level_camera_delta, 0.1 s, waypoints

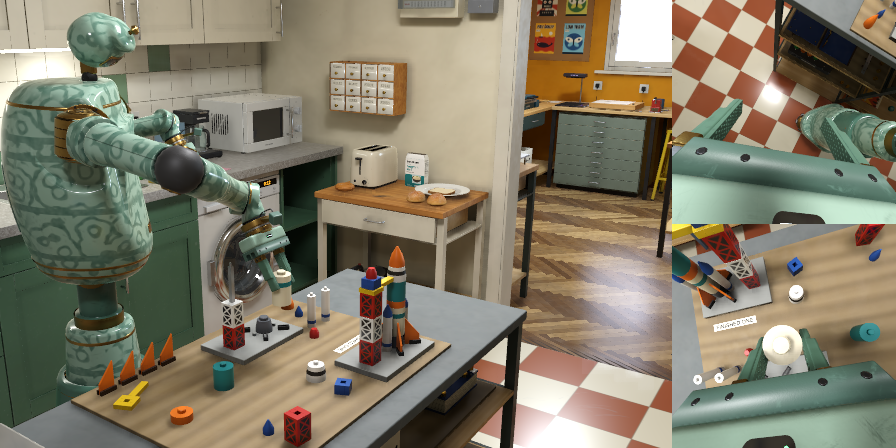R -122 566 1519, 41 86 -29, -58 0 -82, 43. L -446 489 2233, 47 87 -17, -34 0 -94, 110. Base. Camera 759, 0 27 96, 100 0 0

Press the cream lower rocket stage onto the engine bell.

R488493529499499500490 L500500501500500501500 B500500500
